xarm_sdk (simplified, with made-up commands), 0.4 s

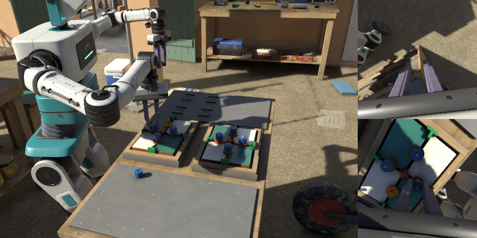R 389 -124 68, 0 1 -100, -98 -18 0, 24. L 377 411 126, 0 0 -100, 60 80 0, 29. Camera 556 -1146 659, -6 87 -48, 100 4 -4
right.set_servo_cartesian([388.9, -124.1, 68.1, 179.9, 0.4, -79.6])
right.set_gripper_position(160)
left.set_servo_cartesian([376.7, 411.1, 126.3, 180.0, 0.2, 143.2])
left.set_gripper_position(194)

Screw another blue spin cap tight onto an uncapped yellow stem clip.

right.set_servo_cartesian([389.2, -124.0, 67.7, 180.0, 0.4, -85.1])
right.set_gripper_position(240)
left.set_servo_cartesian([376.9, 410.9, 126.3, 180.0, 0.2, 143.2])
